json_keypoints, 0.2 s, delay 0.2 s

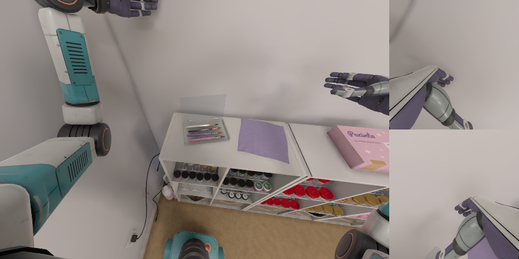R 483 -336 320, 41 89 -19, 90 -43 -10, 93, tips 15 -10 122, 21 103 119, 4 105 123, -13 105 119, -28 101 98. L 603 182 478, 40 -90 -14, -91 -41 7, 93, tips 15 10 122, 21 -103 119, 4 -105 123, -13 -106 119, -28 -102 98. Camera 108 10 517, 63 8 -77, 13 -99 0
{"right": {"points": [434.4, -443.6, 343.3, 432.4, -312.0, 326.2, 533.9, -360.6, 314.7], "thumb": [14.8, -9.7, 122.0], "index": [21.3, 103.4, 119.1], "middle": [3.9, 105.1, 122.9], "ring": [-12.6, 105.3, 119.5], "little": [-28.4, 101.5, 98.4]}, "left": {"points": [554.5, 290.5, 494.7, 551.4, 158.5, 481.9, 654.0, 205.3, 473.7], "thumb": [15.0, 9.8, 122.0], "index": [21.3, -103.4, 119.1], "middle": [4.0, -104.9, 122.9], "ring": [-12.6, -105.6, 119.4], "little": [-28.4, -101.5, 98.4]}}

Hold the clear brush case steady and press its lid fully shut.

{"right": {"points": [449.2, -412.2, 344.4, 450.7, -287.6, 311.3, 537.2, -324.3, 310.6], "thumb": [14.9, 4.0, 122.1], "index": [21.2, 90.7, 123.0], "middle": [4.0, 90.5, 122.9], "ring": [-12.5, 91.4, 119.7], "little": [-28.4, 92.4, 102.6]}, "left": {"points": [536.5, 277.4, 462.1, 545.0, 148.2, 445.1, 635.5, 196.5, 435.5], "thumb": [15.0, 1.2, 123.1], "index": [21.2, -98.7, 121.0], "middle": [4.0, -100.4, 122.9], "ring": [-12.5, -96.6, 119.6], "little": [-28.3, -95.4, 101.6]}}
